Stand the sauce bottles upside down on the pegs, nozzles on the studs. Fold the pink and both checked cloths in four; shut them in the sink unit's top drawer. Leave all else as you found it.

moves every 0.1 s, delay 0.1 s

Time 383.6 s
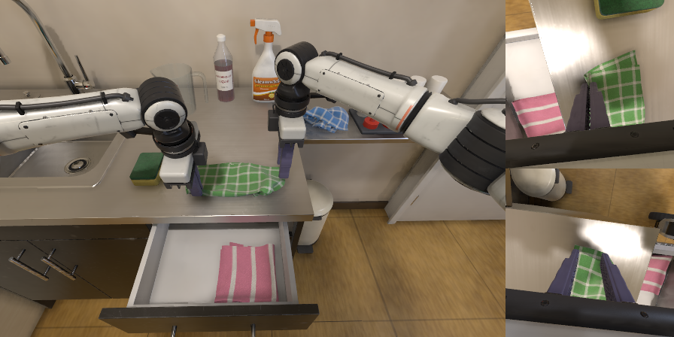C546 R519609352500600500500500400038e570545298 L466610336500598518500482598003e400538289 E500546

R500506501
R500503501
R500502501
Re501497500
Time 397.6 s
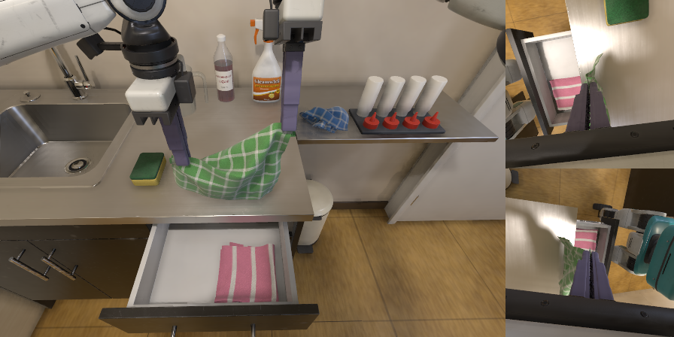C546 R515558329500594466500466406003e561509295 L466577328500600500500500600003e403524290 E500546

hold
hold
hold
hold
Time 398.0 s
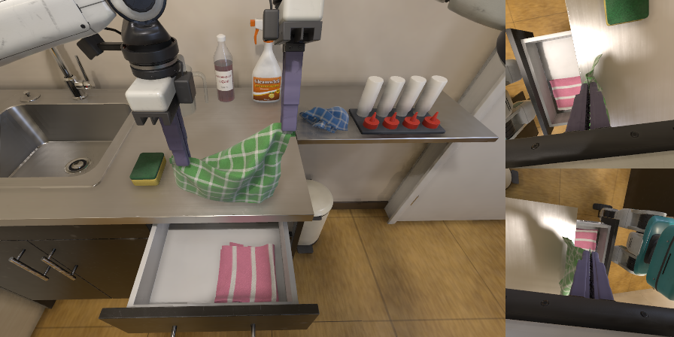C546 R515558329500594466500466406003e561509295 L466577328500600500500500600003e403524290 E500546

hold
hold
hold
hold
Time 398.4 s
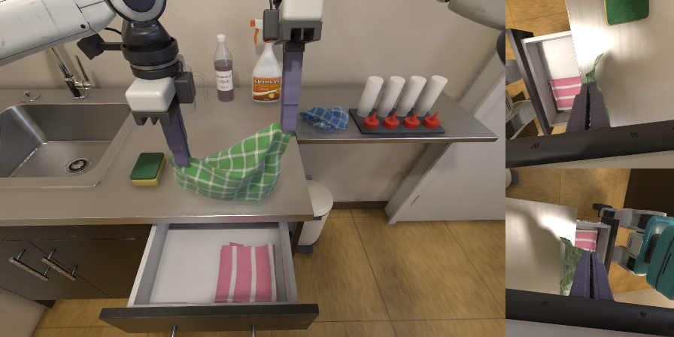C546 R515558329500594466500466406003e562509295 L466577328500600500500500600003e403524290 E500546

hold
hold
hold
hold
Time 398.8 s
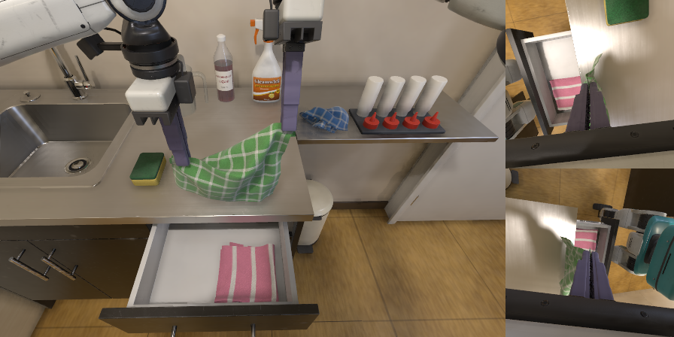C546 R515558329500594466500466406003e562509295 L466577328500600500500500600003e403524290 E500546

hold
R499500499
R500500498 L500501498
R500500496501500500500 L500501496
R500501493503500500500 L500502493
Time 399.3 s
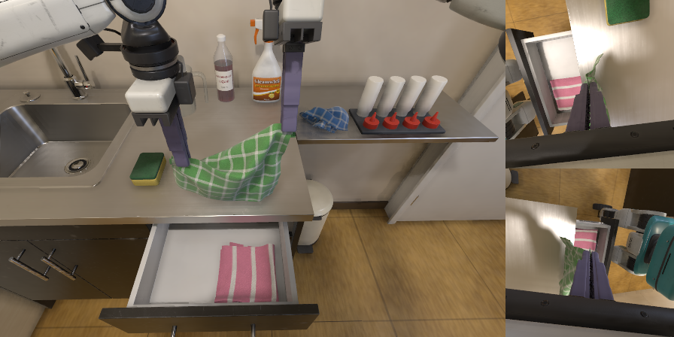C546 R514558327501594467500467406003e563509295 L466578327500600500500500600003e403524290 E500546

R500502490505500500500 L500503490
R501503487506500500500 L499505487e495499497
R501503485506500500500 L499506485
R500503483506500501500 L499506483
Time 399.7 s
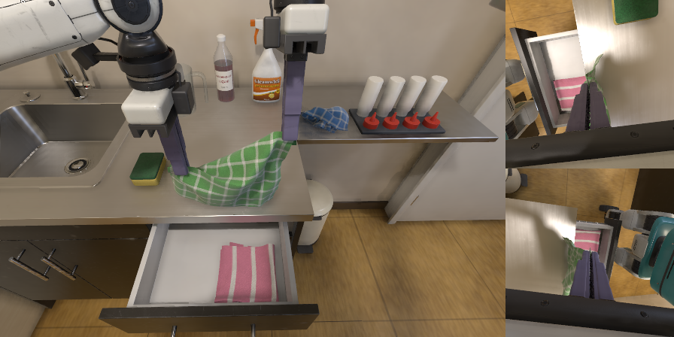C546 R515560322501597475500475403003e572507293 L466580322500600500500500600003e400524288 E500546

R500503483507500501500 L499506483
R501504485507500500500 L500507486
R501506488507500500500 L500508488
R500508492507500500500e512495494 L500509492
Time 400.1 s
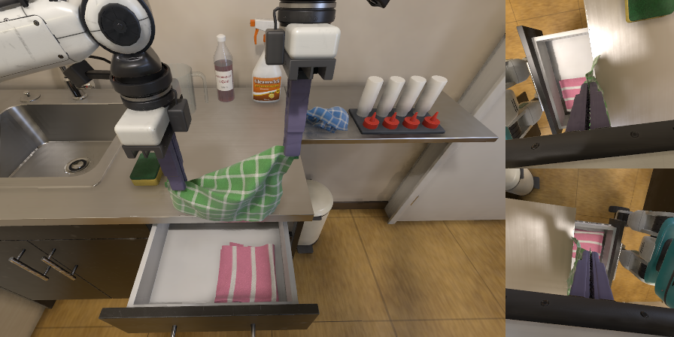C546 R515562316500599486500486401003e580505290 L466583316500600500500500600003e397526287 E500546

R500509496507500500500e509495495 L500510496
R500510499506500500500 L500511499
R501511503506500500500 L499511502
R501510506506500500500 L499509505
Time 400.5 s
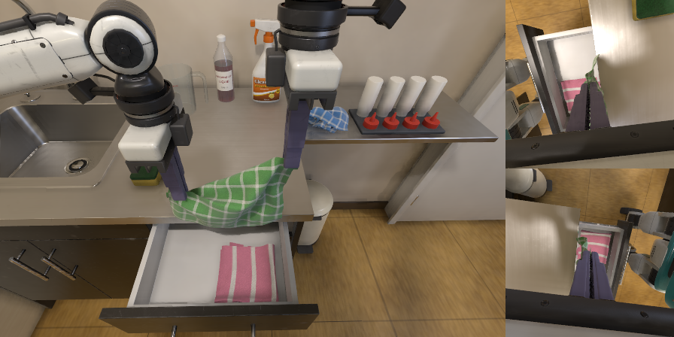C546 R515566315501600497500497400003e584504289 L465588315500600500500500600003e396528287 E500546

R500508509507500500500 L500508507
R500507513507500500500 L500506510
R501506516506500500500 L500505513
R501505517506500501500 L500504514
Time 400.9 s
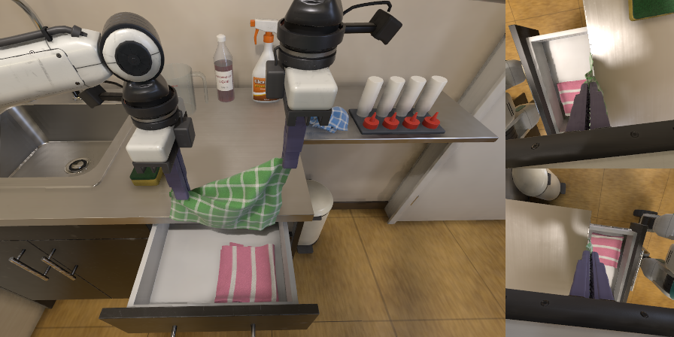C546 R515570320501600506500506400003e585505289 L465590319500600500500500600003e398530288 E500546

R500505518506500500500 L500504514501500500500
R500505518506500500500 L500504515
R500505519506500500500e499499500 L500504515
R501505519506500500500 L501504514
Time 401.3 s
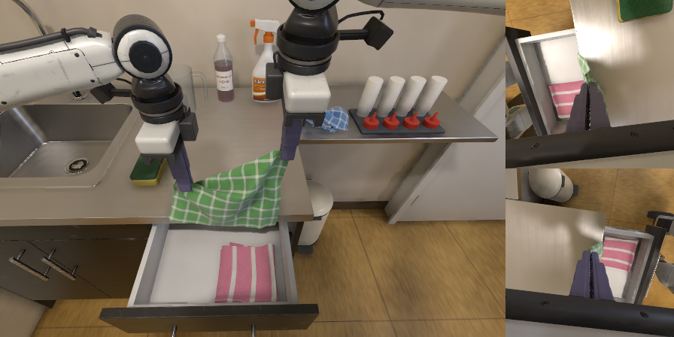C546 R515572329500599516500516401003e584505289 L465592326500600500500500600003e400531289 E500546

R500506519506500500500 L501504514
R500508519506500500500 L500505514
R500509519505500500500 L500506514
R500511519504500500500 L500506513e506498503
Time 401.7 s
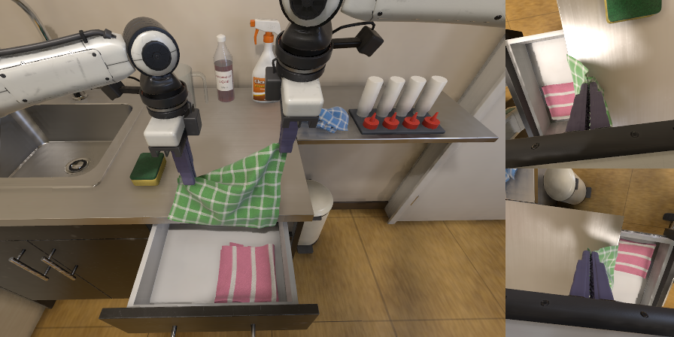C546 R515576338501597523500523403003e583507290 L466595333500600500500500600003e403532291 E500546

R500511520504500500500 L500506513e506499503
R500511520505500500500 L499505513
R500511520505500501500 L500506513
R500512520505500500500e497505503 L500506513
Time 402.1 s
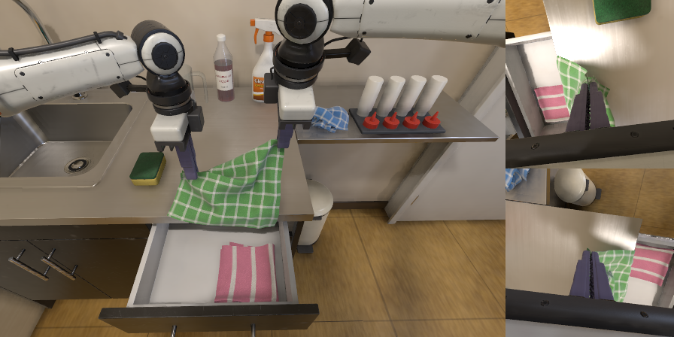C546 R515581347500596530500530404003e582510292 L465597338500600500500500600003e406532292 E500546

R501512520504500500500e496504503 L500507513
R500512520504499500500 L500507513
R500512520504500500500 L500507513
R500512519504500500500 L500506512
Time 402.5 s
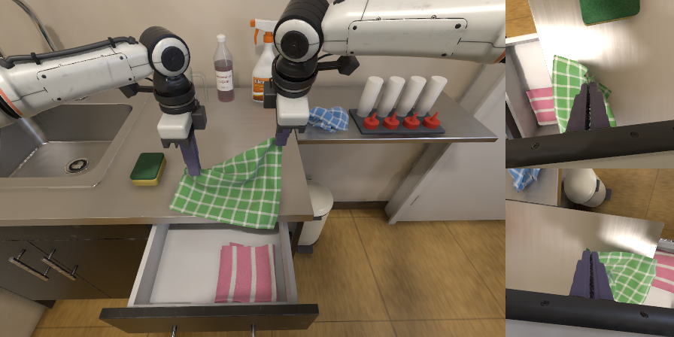C546 R516586355501594534500534406003e579514294 L465600343500600500500500600003e409534294 E500546

R500513518504500500500 L500506511
R500513517 L500506510
R500514517502500501500 L500506510
R501515517502500501500 L500506510
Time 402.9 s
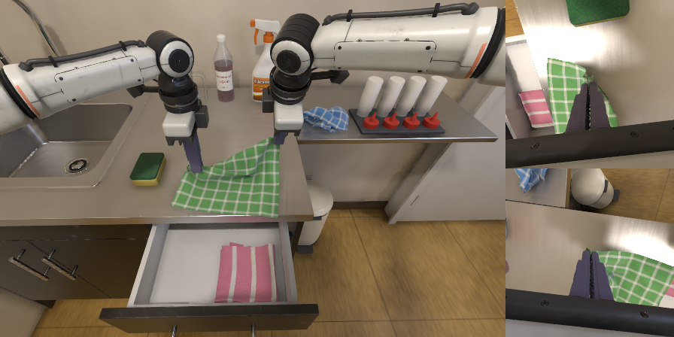C546 R516592362500593538500538407003e577518296 L465603348500600500500500600003e412535295 E500546

R501516517502500500500 L500506509
R500516517 L500506509
R500516516502500500500 L500506509
R500515516 L500506509
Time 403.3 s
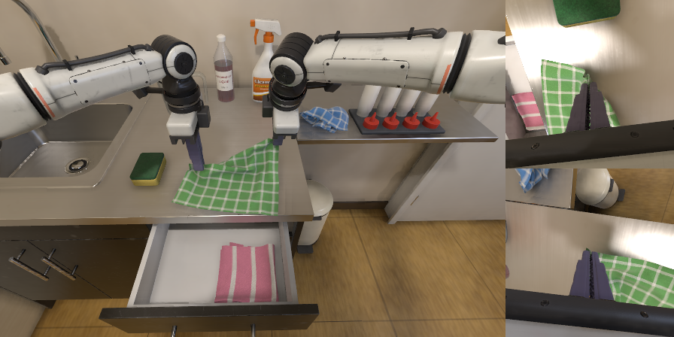C546 R516599370501592539500539408003e574524297 L465606352500600500500500600003e415536296 E500546

R500515517e490508502 L500506509
R500515516502500500500 L500506509
R500514515 L500506509
R500512513 L500505508
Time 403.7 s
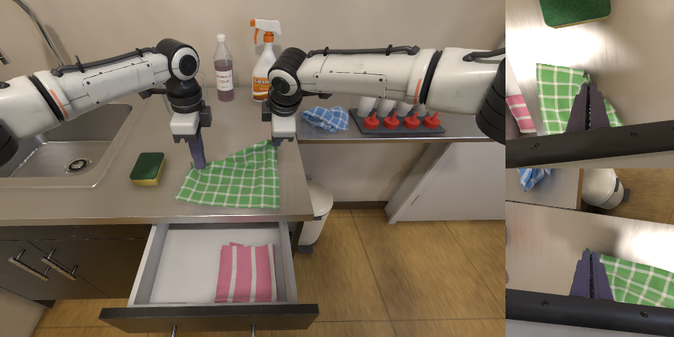C546 R516606378501591541500541409003e569528299 L465608357500600500500500600003e419538297 E500546

R500510511501500500500 L500504506
R500507507 L500503504
R500504504
L500500501
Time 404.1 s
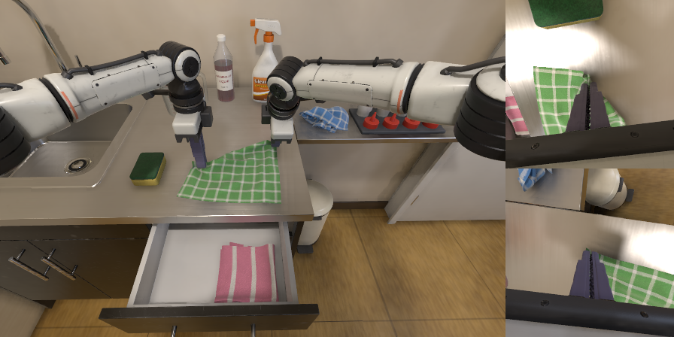C546 R516609380501591542500542409003e566531299 L465609358500600500500500600003e421539297 E500546

R500500501
L500500500
hold
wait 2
R500500500500500500510
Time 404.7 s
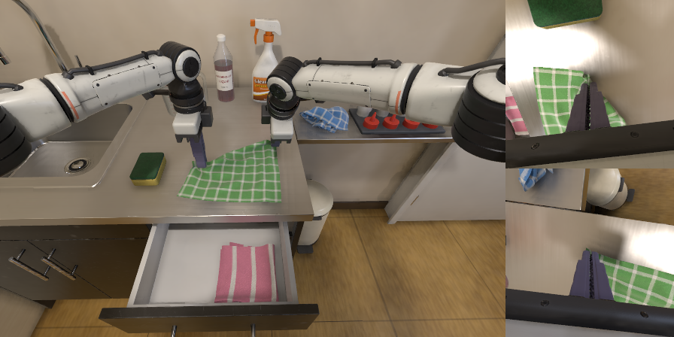C546 R516609380501591542500542409003e566531299 L465609358500600501500499600003e421539297 E500546

R500500500500500500506
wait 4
R500500500500500500508
hold
hold
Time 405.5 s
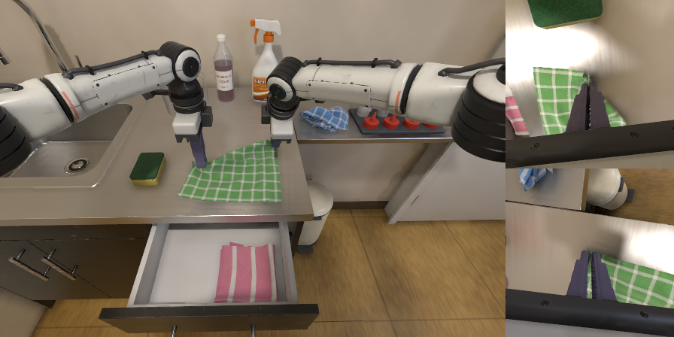C546 R516609380501591542500542409007e566531299 L465609358500600501500499600003e421539297 E500546

hold
R500500500500500500507
R500499500
R500498500500500500506
